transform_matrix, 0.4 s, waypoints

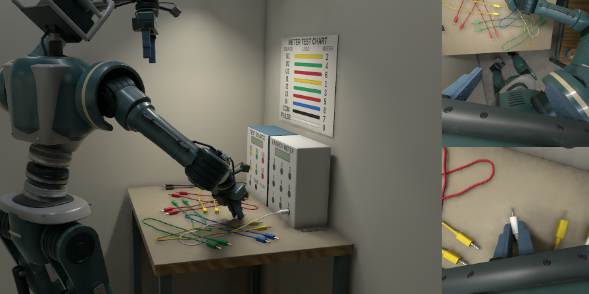R 441 -326 15, 48 -2 -88, -4 -100 0, 11. L 256 -132 507, -8 -12 -99, -76 -63 14, 110. Base. Camera -770 -1243 520, 76 62 -19, 63 -77 1
right matrix: 0.877 -0.036 0.478 0.441 -0.032 -0.999 -0.017 -0.326 0.479 0.000 -0.878 0.015; gripper: 0.011
left matrix: 0.645 -0.761 -0.076 0.256 -0.763 -0.634 -0.123 -0.132 0.046 0.137 -0.989 0.507; gripper: 0.110
base: 0.000 0.000 0.000

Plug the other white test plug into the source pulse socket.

right matrix: 0.877 -0.037 0.478 0.449 -0.034 -0.999 -0.015 -0.320 0.479 -0.004 -0.878 0.065; gripper: 0.000
left matrix: 0.651 -0.755 -0.074 0.256 -0.758 -0.641 -0.122 -0.132 0.044 0.136 -0.990 0.507
